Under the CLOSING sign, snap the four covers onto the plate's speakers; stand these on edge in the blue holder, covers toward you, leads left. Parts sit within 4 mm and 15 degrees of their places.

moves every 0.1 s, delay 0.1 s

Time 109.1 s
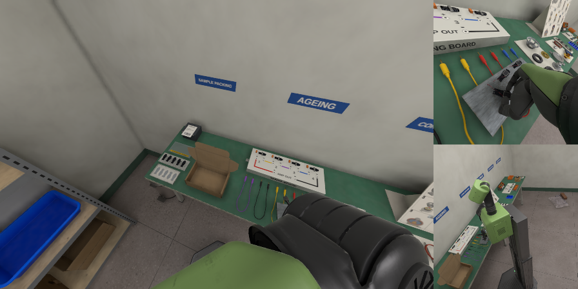C550 R598706302484598511597514520007t517531606i518563607m507544568r490541561e600603243

R506499498501484505500
R506500498501484505500
R506500499501484504500
R506500498501484504500
R505499499502483505500
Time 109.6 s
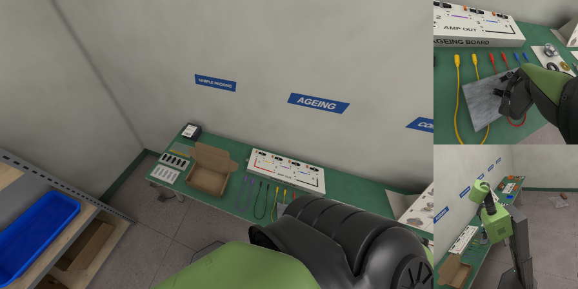C550 R601706300472596505585522548007t517531606i518563607m507544568r490541561e605595243

R506500498502483505500
R506500499503483505500
R506500499504483505500
R506500498505483505500
R505500498506482505500
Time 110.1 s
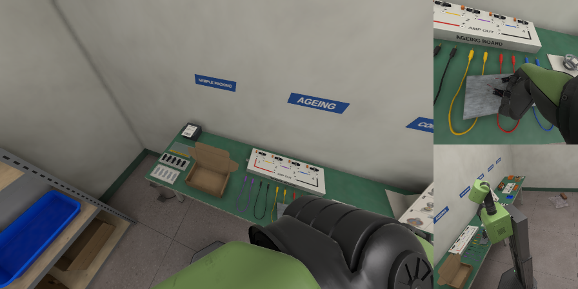C550 R604706299463593499563526574007t517531606i518563607m507544568r490541561e608592244

R505501499508483505500
R505501498509484504500
R505500498510484503500
R505499498510485502500
R504500498510487500500
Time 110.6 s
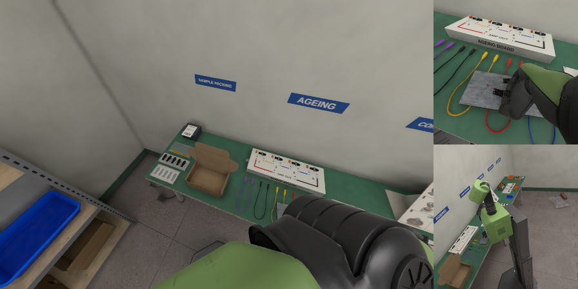C550 R607706298456590500534517592007t517531606i518563607m507544568r490541561e606595245

R504500498510488499500
R504500498509491499500
R503500498507493499500
R502500499504496499500
R501499500502497499500
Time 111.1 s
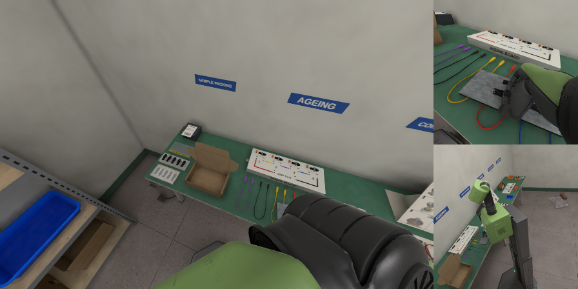C550 R609706297456590506515500599007t517531606i518563607m507544568r490541561e601602246

R500499500501498499500
R501500500
hold
hold
hold
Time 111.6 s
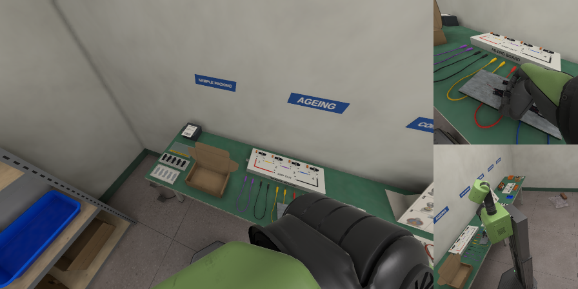C550 R610705297458590507512498599007t517531606i518563607m507544568r490541561e601602247

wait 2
R499501500501501501500
R499501500501503503500
R500501499500504504500
R500502499500504503500
R499503499501504503500
R499502499501504504500
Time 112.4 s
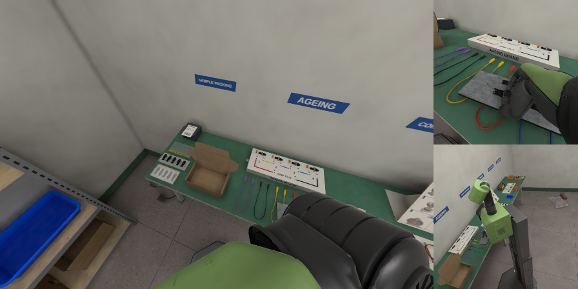C550 R609706297454588510517498599007t517531606i518563607m507544568r490541561e599604247

R500502499500504504500
R500502500500505504500
R500502500501504503500
R500502499501504503500
R500502500500504503500
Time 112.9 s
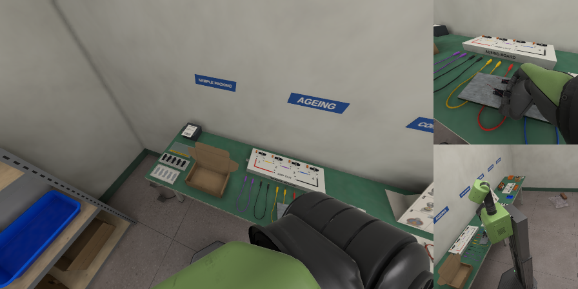C550 R609707297449585515525498597007t517531606i518563607m507544568r490541561e596608249

R500502499500504502500
R499504500501503501500
R499506500501502499500
R499505500
hold
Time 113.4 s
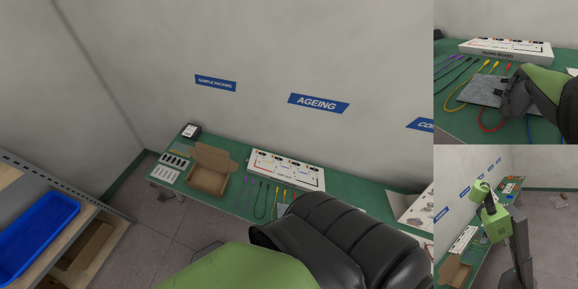C550 R609709297447583519530498595007t517531606i518563607m507544568r490541561e593611251

R500501499
Ri500498500
hold
hold
Rt500501500
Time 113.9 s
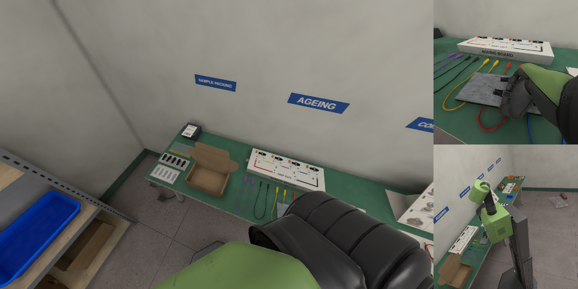C550 R609710297448583519531498595007t518532606i518563608m507544568r490541561e592612251

Rt500501500i500500499
Rt500499500i500501500
Rt500497501i500503500
Rt500496500i500504500
Rt500496500
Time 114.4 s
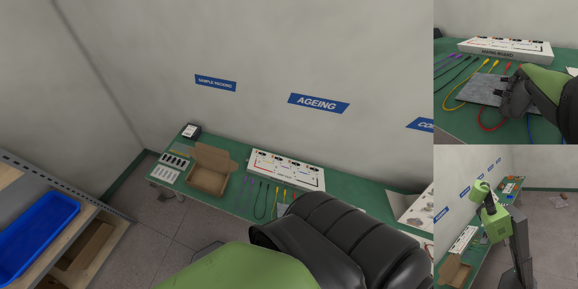C550 R609710297448583519531498595009t518531606i518565608m507544568r490541561e592612251

hold
hold
hold
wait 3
R501495500500499501500
R501484500498496504500
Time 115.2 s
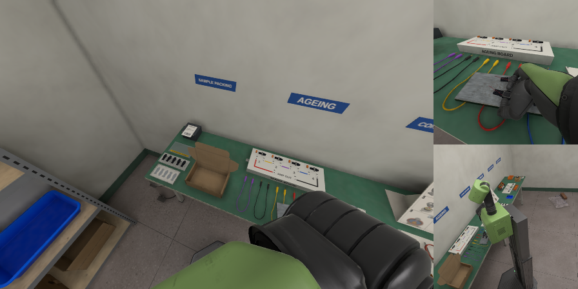C550 R609709297448583519531498595014t518527606i518568608m507544568r490541561e592612251

R500475499496494505500t499499500m500500502r500499502
R499472498495493506500m500500504r500499503
R499476498496494505500m500500505r500499504
R499486499498497503500
hold
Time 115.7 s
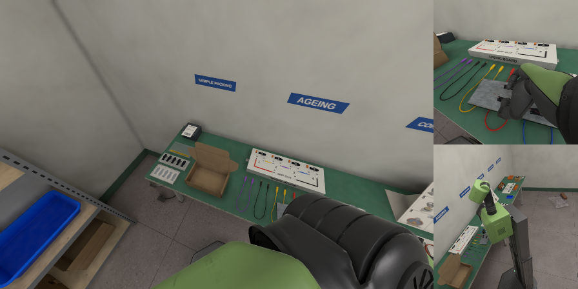C550 R609698296440579507521507598015t517526606i518568607m507543573r490540565e603600247

Rr500500501
R499499499500500500500
Rm500500501
R500500500
hold
hold
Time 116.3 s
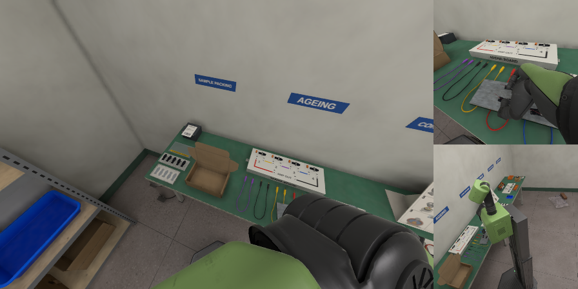C550 R609697296439579507521507598015t517526606i518568608m507544574r490540566e604598247

R491500504500498500500
R480501508501496499500
R469501512501494498500
R460499514501492498500
R455495513502491498500
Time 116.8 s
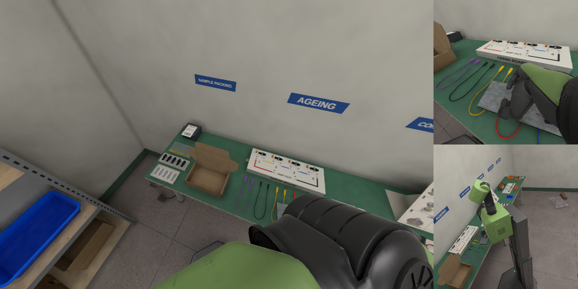C550 R599698300440580504514506599015t517526606i518568607m507544574r490540566e605597246

R454493511502492498500
R454490508502492498500
R454487506502492498500
R456485504502492498500
R457484502502493499500
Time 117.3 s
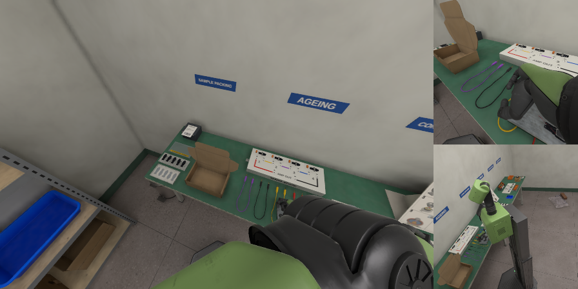C550 R574693304443582498499502600015t517526606i518568607m507544574r490540566e607593245

R465485500501495500500
R476488499501496500500
R488493499
hold
hold
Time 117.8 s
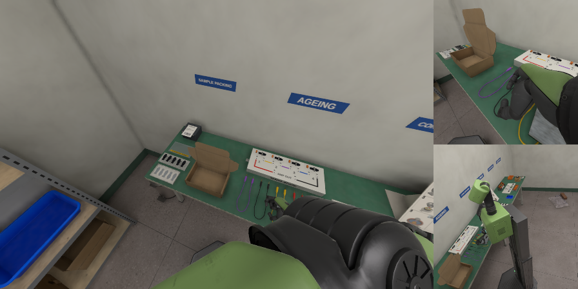C550 R560687304445583495491500600015t517526606i518568608m507544574r490540566e609590244

R500500500
hold
B500500505
B500500515
B500500527
B500500537
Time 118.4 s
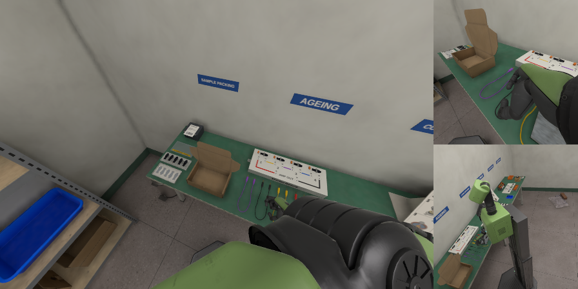C550 R560687304444583495491500600015t517526606i518568608m507544574r490540566e609590243

B500500546
R499499500 B500500555
R499499500 B500500563
B500500569
B500500573
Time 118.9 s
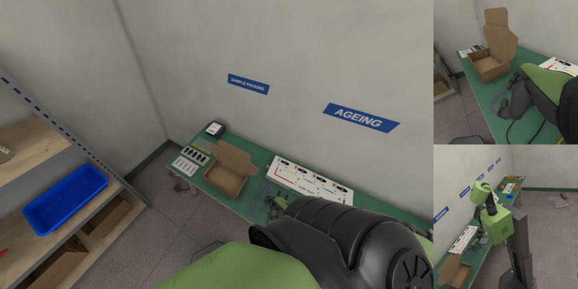C550 R560687304444583495491500600015t517526606i518568608m507544574r490540566e609590241

B500500577
B500500579
B500500580
B500500579
B500500576
